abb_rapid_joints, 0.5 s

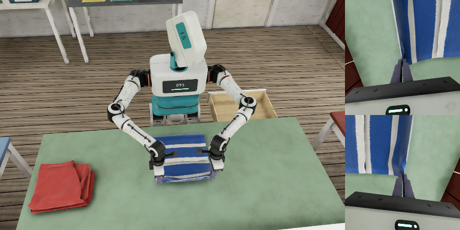R joints 96 25 -98 71 91 -81 -45, 598 -161 877, 13 0 -99, 99 1 13, 4. L joints 93 22 -93 70 88 -84 -41, 595 129 879, 13 0 -99, -99 -2 -13, 4. Torso joints 303. Base. Camera 1224 -173 2125, -65 8 -75, 11 99 1
T_ROB_R: MoveAbsJ [95.5,25.4,-98.3,70.6,91.3,-81.0,-45.4], vmax, fine, tool0;
T_ROB_R: g_MoveTo 3.9;
T_ROB_L: MoveAbsJ [92.9,21.9,-93.4,69.9,87.6,-83.6,-40.7], vmax, fine, tool0;
T_ROB_L: g_MoveTo 4.0;
Set_torso [302.6];
Set_base [0.0,0.0,0.0];

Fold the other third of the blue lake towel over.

T_ROB_R: MoveAbsJ [99.2,31.8,-97.3,85.2,89.1,-81.7,-37.2], vmax, fine, tool0;
T_ROB_R: g_MoveTo 3.1;
T_ROB_L: MoveAbsJ [96.8,27.5,-93.3,83.9,86.4,-84.3,-32.7], vmax, fine, tool0;
T_ROB_L: g_MoveTo 0.0;
Set_base [-0.1,0.0,0.0];
